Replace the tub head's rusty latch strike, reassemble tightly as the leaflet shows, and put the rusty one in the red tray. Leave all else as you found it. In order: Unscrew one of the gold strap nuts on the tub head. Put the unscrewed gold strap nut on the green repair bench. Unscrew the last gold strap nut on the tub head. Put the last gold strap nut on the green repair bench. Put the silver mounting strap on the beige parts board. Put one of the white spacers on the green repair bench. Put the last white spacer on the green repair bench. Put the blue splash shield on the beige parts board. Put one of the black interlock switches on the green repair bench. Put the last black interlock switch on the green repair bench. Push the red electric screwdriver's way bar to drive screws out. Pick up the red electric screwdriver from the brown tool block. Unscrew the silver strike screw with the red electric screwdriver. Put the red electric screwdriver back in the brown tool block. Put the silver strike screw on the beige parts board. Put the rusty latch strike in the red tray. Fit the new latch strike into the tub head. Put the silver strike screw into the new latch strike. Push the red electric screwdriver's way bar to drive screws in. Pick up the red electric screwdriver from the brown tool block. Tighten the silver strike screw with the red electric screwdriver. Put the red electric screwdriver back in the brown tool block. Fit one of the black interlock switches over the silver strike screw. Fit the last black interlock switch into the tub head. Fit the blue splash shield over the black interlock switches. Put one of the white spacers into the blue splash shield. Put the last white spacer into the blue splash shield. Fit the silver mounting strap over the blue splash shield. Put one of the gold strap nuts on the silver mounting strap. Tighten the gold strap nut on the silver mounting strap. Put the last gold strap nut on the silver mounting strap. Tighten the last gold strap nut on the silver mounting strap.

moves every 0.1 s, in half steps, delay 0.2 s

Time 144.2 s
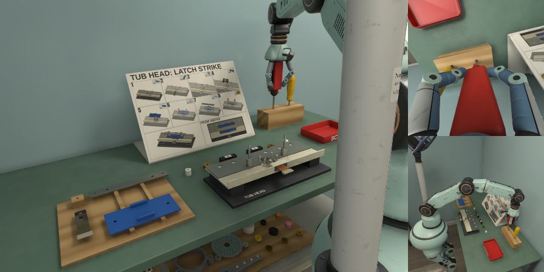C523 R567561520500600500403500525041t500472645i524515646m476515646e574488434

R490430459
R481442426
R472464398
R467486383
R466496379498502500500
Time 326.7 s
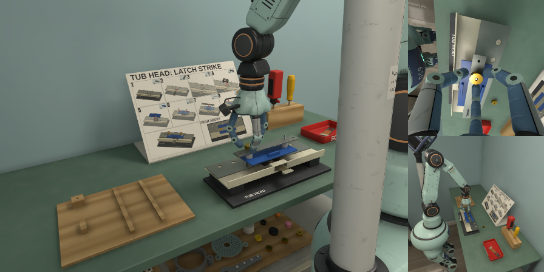C523 R527580416500600501473499596032t500475646i521512646m480512646e566449378

R500500500500382500500
R500500500500384500500
R500500500500384500500
R500500500502382500500
R500500500502382500500
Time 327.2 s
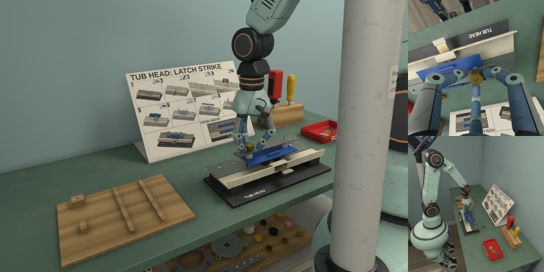C523 R527580416500600500402500520032t500475646i521512646m480512646e566449378

R500500500500384498500
R500500500500382498500
R500500500500382500500
R500500500500382500500
R500500500502384500500t500504500i496498500m503498500
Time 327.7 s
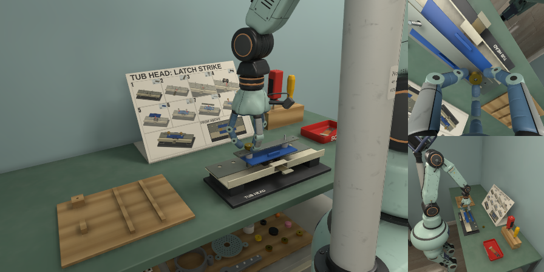C523 R527580416500600500439500421032t500475646i521512646m480512646e566449378

R500500500502384500500
R500500500500390500500t500504500i496498500
R500500500500432500500t500504500i496497500m503498500
R500500502500476500500t500504500i496497500m503498500
R500500500t500499500m503498500
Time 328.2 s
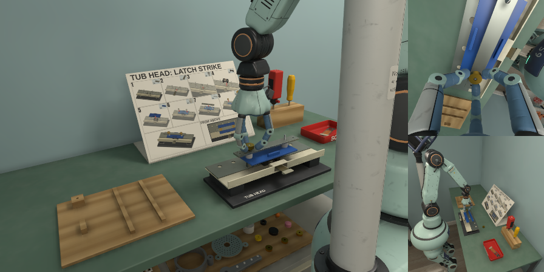C523 R527580416500600500541500409026t500479646i517511646m482510646e566449378

Rt500502499i497498499m503499499
R500500500500508500500t500507497i491495495m509495496
R500502500500550500500t500513494i486492491m514492492
R500500500500594500500t500513494i485491491m515491491
R500500500500614500500
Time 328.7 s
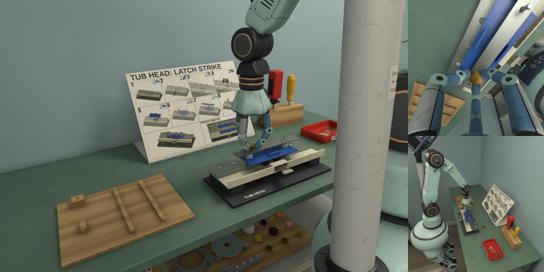C523 R527580416500600499549499413021t500480646i515509647m484509646e566449378

R500500500500616500500
R500500500500616500500
R500500500500618500500
R502500500500618500500
R502500500500618500500
